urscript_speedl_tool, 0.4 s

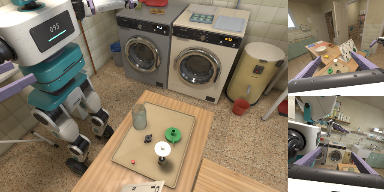R -384 303 405, 58 7 81, 82 -7 -57, 128. L -118 211 645, 32 29 -90, -94 -2 -33, 128. Base. Camera 703, -3 72 70, 100 4 0

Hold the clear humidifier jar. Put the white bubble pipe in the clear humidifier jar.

speedl(in_tool([0.000, 0.001, 0.003, 0.00, 0.00, 0.00]), a=5) # right
rq_move(0) # right
speedl(in_tool([-0.001, 0.000, -0.001, 0.00, 0.00, 0.00]), a=5) # left
rq_move(0) # left
set_base([0.215, 0.019, 0.457])
